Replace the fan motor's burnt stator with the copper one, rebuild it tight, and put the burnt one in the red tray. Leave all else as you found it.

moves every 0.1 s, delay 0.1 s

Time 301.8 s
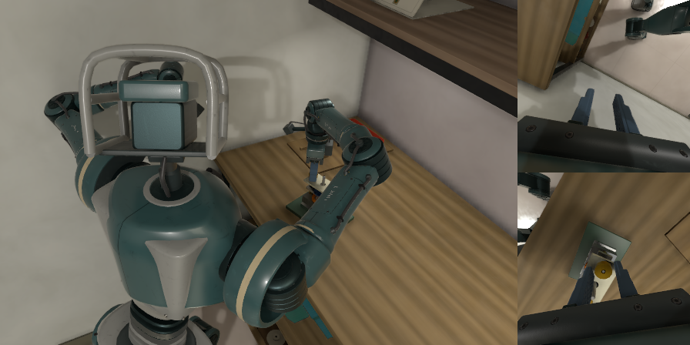C539 R539705499500600501508499600033e554638426 L442685509499600500425500434032e371653500

R500500500500445500500
R500500500500445500500
R500500500500445500500
R500500500500445500500
R499500500500445500500
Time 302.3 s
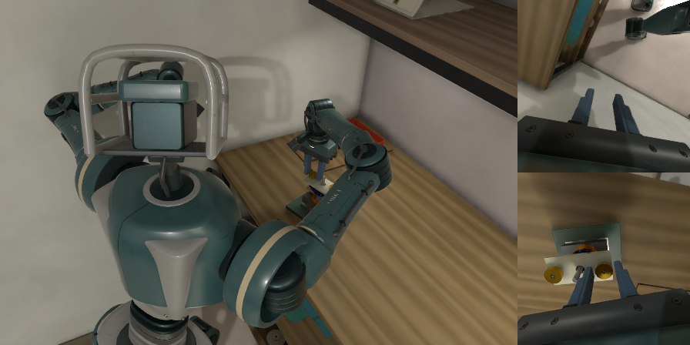C539 R540705499499600501419499559033e555641425 L442685509499600500425500434032e371653500

R500500500500445500500
R500500500500445500500e501501498
R500500500501445500500
R500500500501445500500
R500500500500445500500
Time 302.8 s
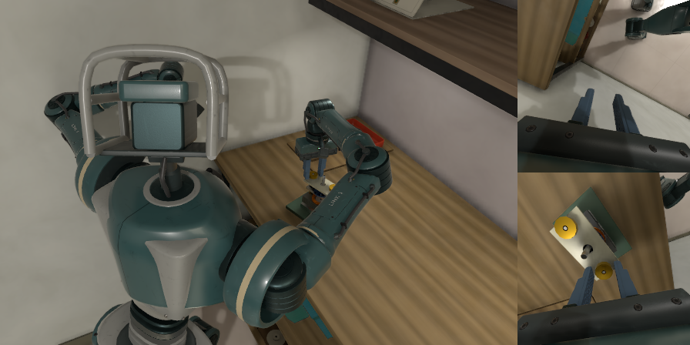C539 R539705499499600501408500461033e556643425 L442685509499600500425500434032e372653500

R500500500500445500500
R500500500500445500500
R500500500500445499500
R500500500500446499500
R500500500500445500500
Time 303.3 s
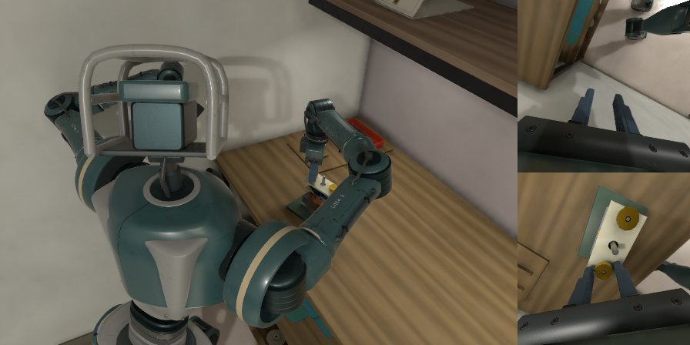C539 R539705499500600501486501401033e557646425 L442685509499600500425500434032e372653500

R500501500500445500500
R500501500500445500500
R500500500500445500500
R500499500500445500500
R500500500500445499500
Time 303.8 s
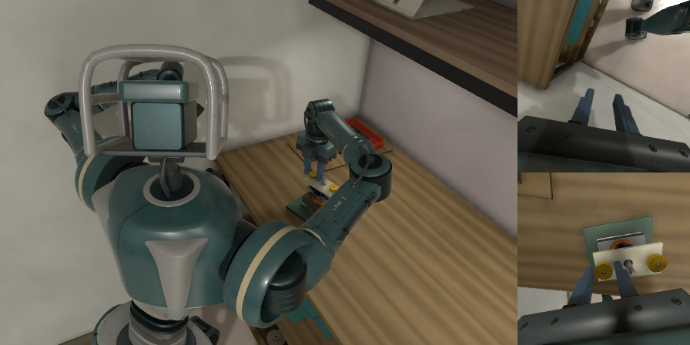C539 R539705499499600501571502429033e557648425 L442685509499600500425500434032e372653500

R500500500500449499500
R500500500500468500500
R500500500500488500500
hold
hold
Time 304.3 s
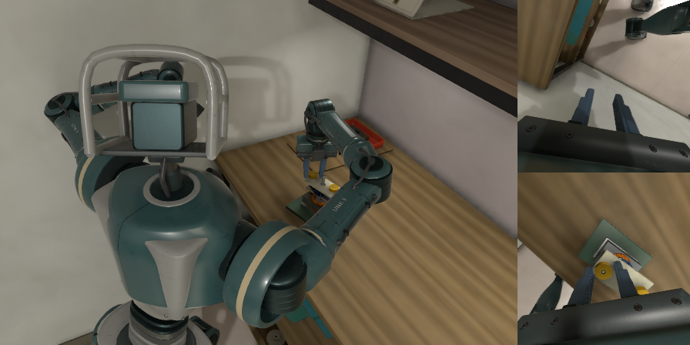C539 R540705499499600501600501502033e557649425 L442685509499600500425500434032e372653500

R500500500500501500482
hold
hold
hold
R500500500500504500500e499496501
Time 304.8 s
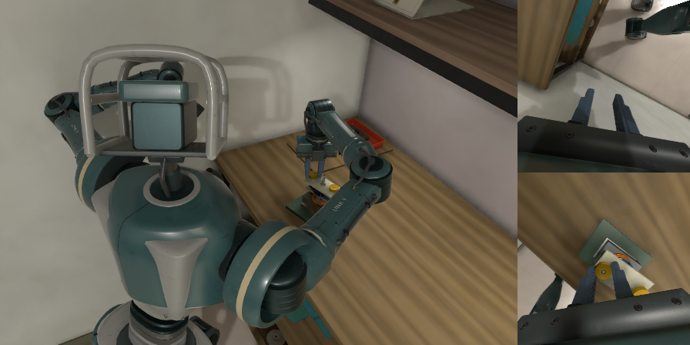C539 R539705499499600501600500501025e557649425 L442685509499600500425500434032e372653500

R500500500500523500500
R500500500500543500500
R500500500500553500500
R500500500500555500500
R500500500500555501500
